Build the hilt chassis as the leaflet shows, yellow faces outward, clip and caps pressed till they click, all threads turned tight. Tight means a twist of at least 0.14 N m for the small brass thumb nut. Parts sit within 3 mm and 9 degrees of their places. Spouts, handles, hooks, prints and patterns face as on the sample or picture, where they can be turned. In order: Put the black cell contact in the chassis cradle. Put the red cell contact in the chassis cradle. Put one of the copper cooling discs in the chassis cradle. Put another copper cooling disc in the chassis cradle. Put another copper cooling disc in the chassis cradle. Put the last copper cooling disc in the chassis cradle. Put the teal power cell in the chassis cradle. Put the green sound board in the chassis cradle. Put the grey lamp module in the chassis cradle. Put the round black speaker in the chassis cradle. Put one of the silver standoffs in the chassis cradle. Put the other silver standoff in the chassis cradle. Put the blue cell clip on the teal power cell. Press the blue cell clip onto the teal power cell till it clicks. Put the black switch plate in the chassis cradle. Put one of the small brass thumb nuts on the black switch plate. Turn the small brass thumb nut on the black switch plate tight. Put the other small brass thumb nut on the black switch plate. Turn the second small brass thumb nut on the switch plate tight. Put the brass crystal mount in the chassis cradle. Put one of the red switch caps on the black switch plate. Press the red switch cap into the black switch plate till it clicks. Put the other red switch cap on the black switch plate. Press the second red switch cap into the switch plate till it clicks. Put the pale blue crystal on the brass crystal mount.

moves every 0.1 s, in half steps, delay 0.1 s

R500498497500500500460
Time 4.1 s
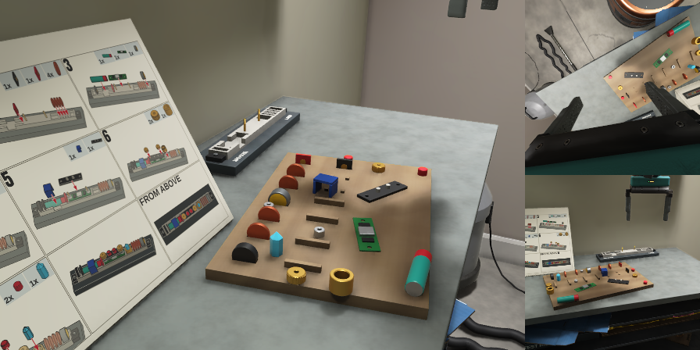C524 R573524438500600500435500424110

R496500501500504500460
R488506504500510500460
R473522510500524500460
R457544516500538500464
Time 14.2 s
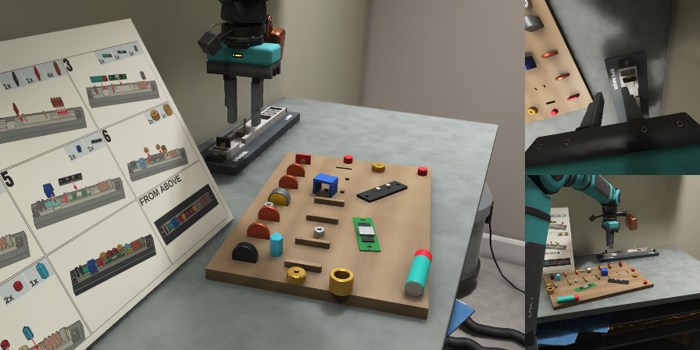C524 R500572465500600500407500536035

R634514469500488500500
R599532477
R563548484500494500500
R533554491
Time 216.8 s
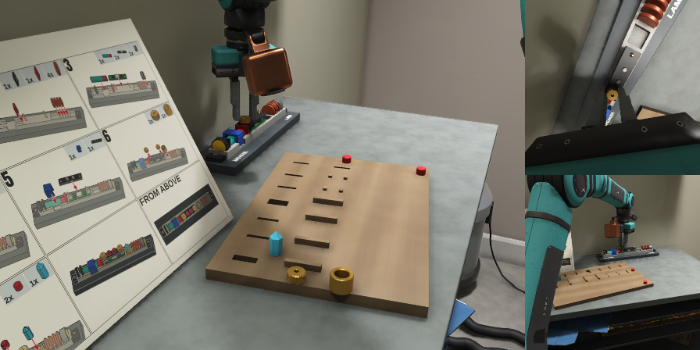C524 R495578489500600500598500521020

R499498498500626500500
R499496498500644500500
R499496498500650500500
R499496498500646500500
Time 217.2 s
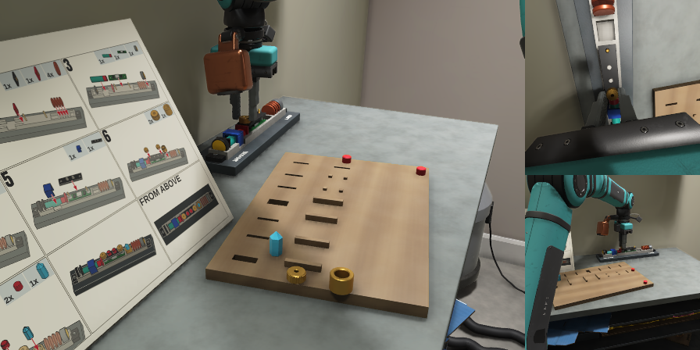C524 R494578489500600500589500454020

R500496497500610500500
hold
hold
R500496497502510499500
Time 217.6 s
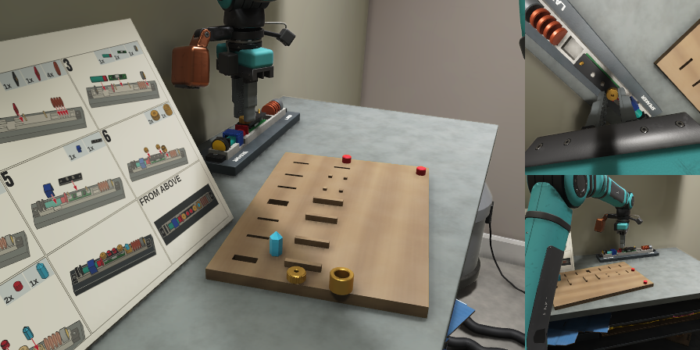C524 R494578489500600500559500419020

hold
hold
hold
R500496497500500500510
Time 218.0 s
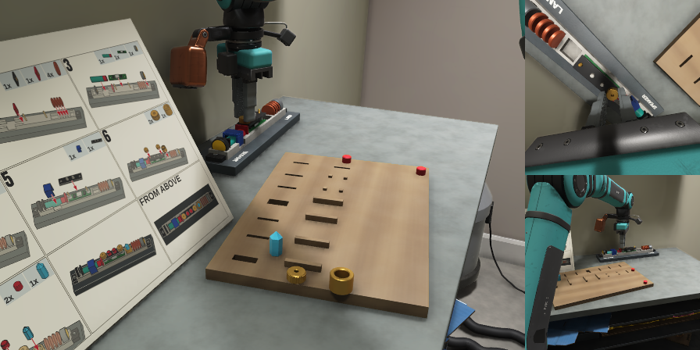C524 R494578489501600500558500418020

R500496497500500500506
hold
hold
R499498498501492502500
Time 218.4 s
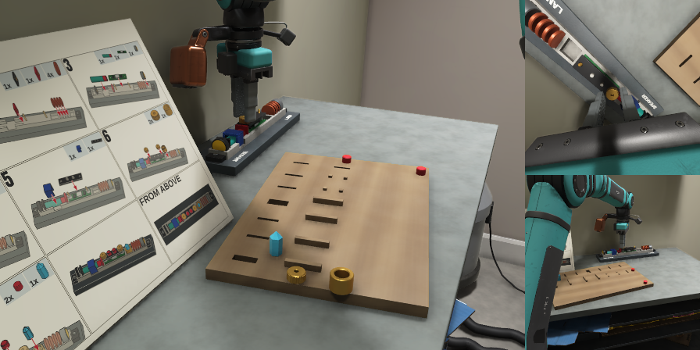C524 R494578489501600500558500418026

R499498498501456502500
R500498497500412500500
R500496497500374500500
R502496499500356500500
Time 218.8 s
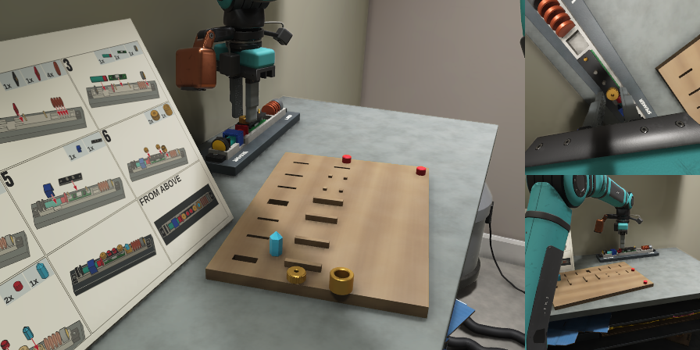C524 R494578489500600500582500442026

R500496497500350500500
R500496497500354500500
R500498497500392500500
R499498498500436500500
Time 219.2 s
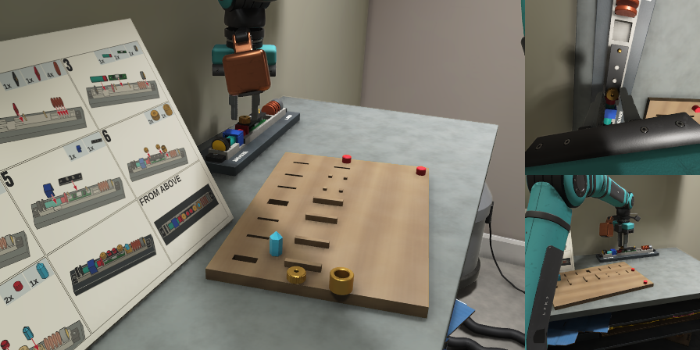C524 R494578489500600500599500514026

hold
R499496498502490499490
R500496497
hold
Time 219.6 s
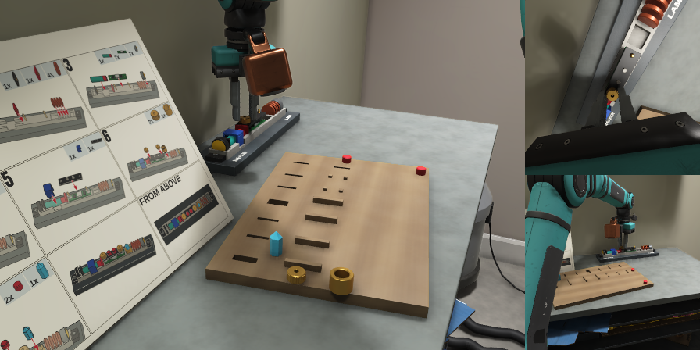C524 R494578489500600500597500526020

hold
R500496497500508500500
R500496497500546500500
R500496497500590500500
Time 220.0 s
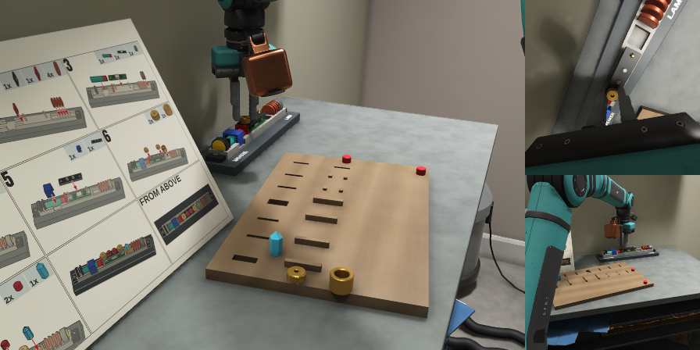C524 R494578489500600501598500521020

R500496497500626500500
R500496497500644500500
R500496497500650500500
R500496497500644500500
